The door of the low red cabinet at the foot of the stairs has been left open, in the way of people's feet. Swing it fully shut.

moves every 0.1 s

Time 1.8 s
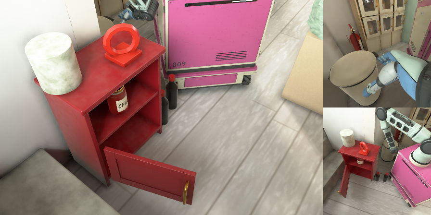C547 R443689575425567496495500600081t513490603i518589604m503590605r489590602l476588586e448567519

R500499500t503500500i500499500m500499500r500499500l500499500
R500499500t520512500i500498500m500487500r500491501l500490505
Rt520521501i500487503m500482501r499482503l498487506
Rt516535500i500482503m500482500r499482502l498485506
Rt508540495i500482502m500485500r500482500l498492503
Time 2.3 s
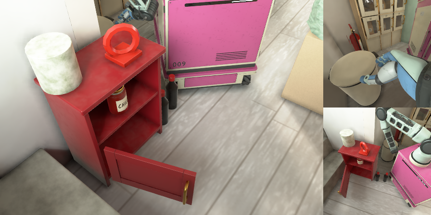C547 R443689575426567496495500600046t532515605i518575607m503572606r489572605l475574592e448567519

Rt504540490i500488501m500486500r501488499l500495501
Rt503532488i500492500m500490500r501491498
Rt502519491i500494499r500495498
Rt503509495l501497500
Rt503503497i500497499l501496500
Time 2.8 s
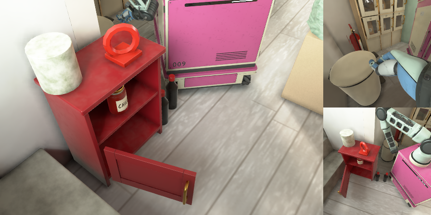C547 R443689575426567496495500600000t538552593i518562606m503560606r489561602l475569593e448567519

Rt503501498i500497499
Rt503501498l501496500
Rt504500498l501496499
hold
Rt504500499l501498499
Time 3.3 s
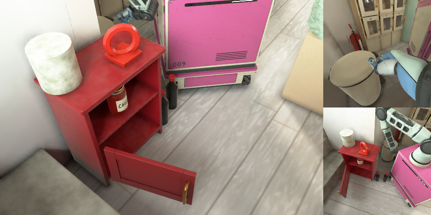C547 R443689575426567496495500600000t543553590i518560606m503560606r489561602l477563592e448567519

Rt504501499l500499500
R501498501t504501499
Rt503501498
Rt503501498
Rt503501498
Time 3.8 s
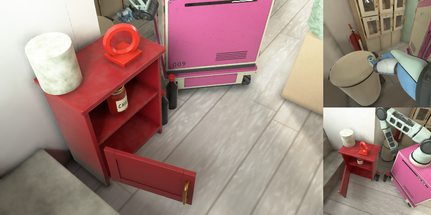C547 R443688575426567496495500600000t548554587i518560606m503560606r489561602l477562592e448567519

Rt503500498
R501497498t505501496
R501492487503499497500t512504489
R502485475507497494500t515507485
R506480465510496492500t514508483e531467474
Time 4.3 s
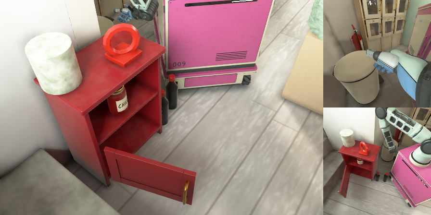C547 R444684568430571499492493599000t563560575i518560606m503560606r489561602l477562592e453561515

R511477459511496492500t508506487e536465473
R517476456511495493500e539468473
R521476458511494494500e539473475
R525477459510493496500e539476476
R528478460509493497500e539480478
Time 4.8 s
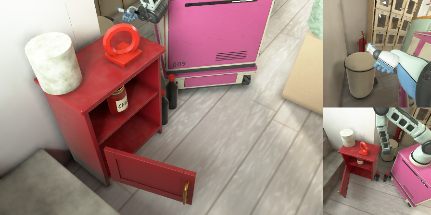C547 R455672545437578507479475595000t568564565i518560606m503560606r489561602l477562592e474544501

R530479463508493498500e537482481
R531478463507492499500e537483484
R533479463506491500500e537483485
R532479464505491500500e536484488
R532479464504491500500e535483491
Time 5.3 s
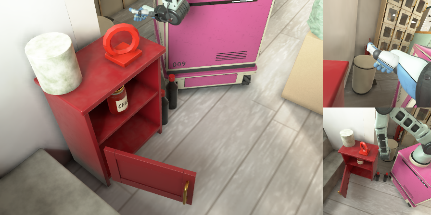C547 R472661525438578506465465587000t568564565i518560606m503560606r489561602l477562592e494535493

R532479463503490500500
R531479463502489500500
R529480462501488501500
R529481460500488501500
R528482460500488501500
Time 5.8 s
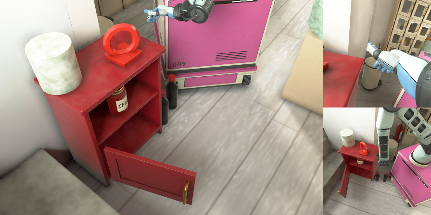C547 R489651504437577495448462576000t569564565i518560606m503560606r489561602l477562592e513525491

R526483460499488501500e524488501
R525486457498487501500e521491501
R523489455498487501500e520495498
R521493454498487501500
R519498454498486501500
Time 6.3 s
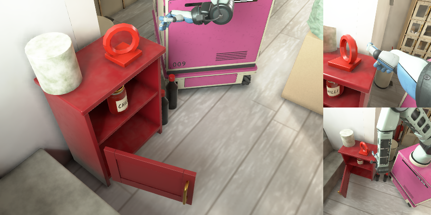C547 R502645479439576478432463563000t569564565i518560606m503560606r489561602l477562592e525521491

R517503453498486502500
R514509452497486502500
R511515453497486501500e508520484
R508520455498486501500e505525482
R506523455498486502500t499500500e506528481
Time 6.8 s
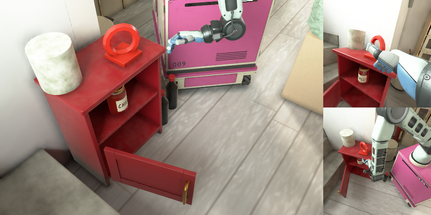C547 R508653452444573461419462545000t569564565i518560606m503560606r489561602l477562592e531530483

R504525456498486502500e507530481
R502527457498485502500e506531482
R501528458498485502500t499500500e505532483
R500529459499485503500e504534484
R499531459500484503500e504535485
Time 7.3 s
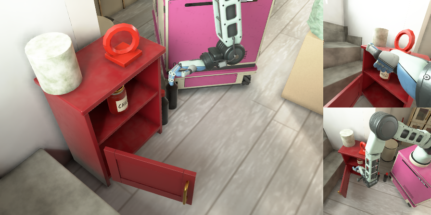C547 R510668428454570445412459522000t567564564i518560606m503560606r489561602l477562592e535547474

R498531459500483503500t499500500e504535486
R497530459500483504500e503535488
R496531459501483504500t499500499e502536489
R495531460502483504500t502499500e501536490
R495531460503483504500e500536492
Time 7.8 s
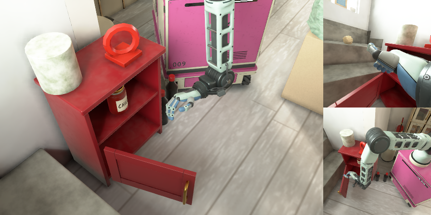C547 R509685405467569435413452493000t567564564i518560606m503560606r489561602l477562592e537566467

R496531461503483504500e503535493
R495531463504483504500t501500500e519535493
R495532464505483504500e533537494
R496531465506483505500e538540496
R495530467507484505500e535543499
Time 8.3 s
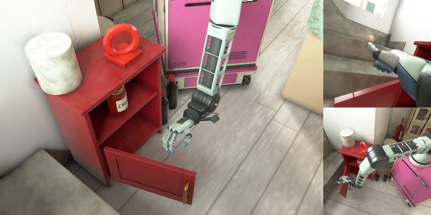C547 R508703384482573434424447462000t569564564i518560606m503560606r489561602l477562592e548586464

R496531469507485504500e531546501
R497529473507486504500e523546503
R498527478507488504500e516543504
R498521484505491503500e509535505
R498516489504494502500e502525503
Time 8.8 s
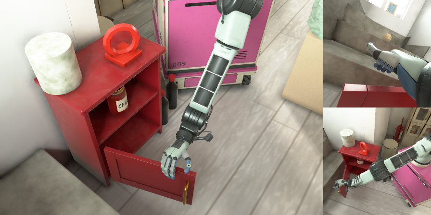C547 R507717372491579440438448441000t569564564i518560606m503560606r489561602l477562592e559608466

R499507495502497501500
hold
hold
R500499500
hold
R500501500
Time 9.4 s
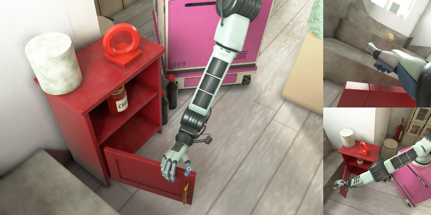C547 R507719371491580440439448440000t569564564i518560606m503560606r489561602l477562592e559611466

R500508499
R501516499
R502520504
R504517509
R506509515t499501500
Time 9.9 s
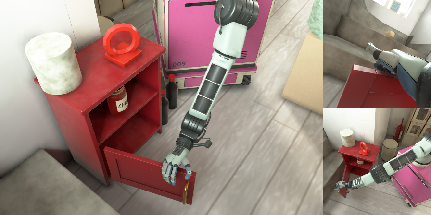C547 R508728373491580440439448440000t569564564i518560606m503560606r489561602l477562592e559619467

R509503520500501501500e510495500
R511500526501504501500
R512499531501506501500t499500500l500499500
R514498537502508502500l500497499
R512499542502511502500l500498499e526487503
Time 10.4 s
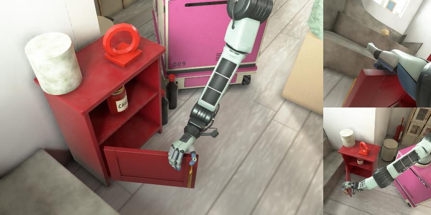C547 R514728390484581444435448445000t567564564i518560606m503560606r489561602l477562591e569614468

R509499545502513502500l500498499e523487503
R505499546503513502500l500498499e521489504
R501499547504514503500l500498500e517490503
R498499547504514503500l500499501e512491502
R493500545503514502500l500500502
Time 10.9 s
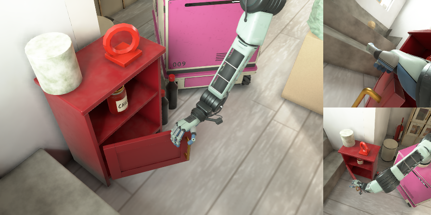C547 R514728415468583454425448459000t567564564i518560606m503560606r489561602l478561591e579608470

R489501545503514501500
R484501544504514501500l499500501
R482501542504512501500e493498498
R480501538503511501500l499501500e490499497
R478501535502510501500l498502499e489501497
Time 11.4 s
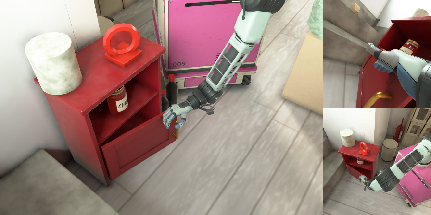C547 R505730437457585468418449474000t567564564i518560606m503560606r489561602l478562592e578606469

R478501529502508501500l498505498e489502497
R480500524502506501500l497506498e489502497
R484499518501504500500l498503498
R486499515501503500500l499498499
R489499511l500493501
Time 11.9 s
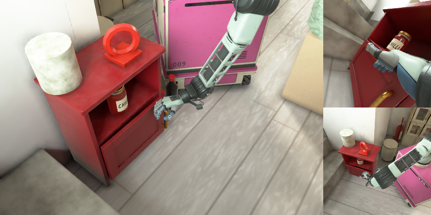C547 R495730449454585474416449480000t567564564i518560606m503560606r489561602l475565590e573607468

R492498508500502500500
R494498506l501497502
R495499505l501500501
R497499503
Rl499502500
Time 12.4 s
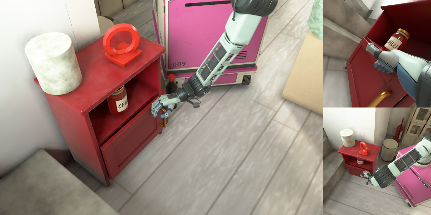C547 R493730451454585475416449481000t567564564i518560606m503560606r489561602l479560592e571607468

Rl498504500
R499499501500500500500l497506499
Rl497507499
R501498499t501491508i500512500m500512500r500512500l499514500
R508497493t495473523i500520499m500520499r500519500l498521498
R516496487t479452536i500524500m500522501r501524501l497524493
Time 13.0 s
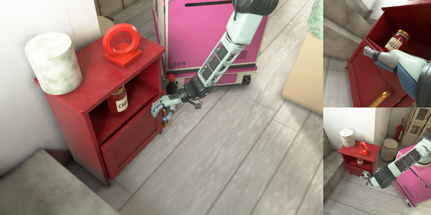C547 R495730449454585475416449481012t567549578i518574606m503573606r489574602l477577591e572606468

R524491481t451437532i500518499m500520499r501517500l498517492
R529486477t448449518i500509499l500508496
R531479476t466469504i500504499m500507499r500506499
R529473478t484487498i500503499e509471501
R524470480t495495498
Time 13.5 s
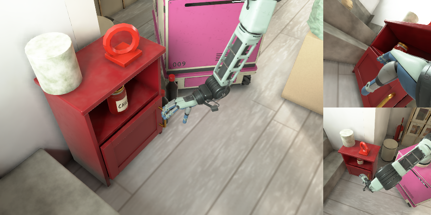C547 R510720437454585475416449481081t515490604i518588605m503590605r490590602l476587586e578596469

R520471484
R515475488t498500500
R510481492
R504489497
R501496499
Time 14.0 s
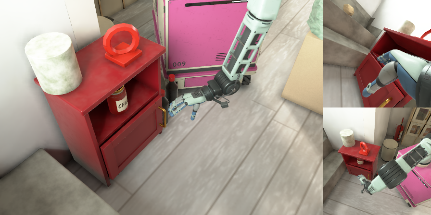C547 R516710433454585475416449481081t513490603i518589604m503590605r490590602l477588585e581584470

hold
hold
hold
hold
hold
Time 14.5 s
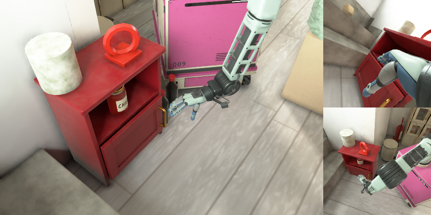C547 R516710432454585475416449481081t513490603i518589604m503590605r490590602l477588585e581585470

hold
hold
hold
hold
hold
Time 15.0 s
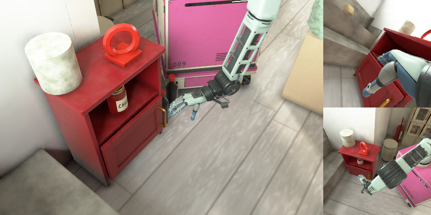C547 R516710432454585475416449481081t513490603i518589604m503590605r490590602l477588585e581585470

done
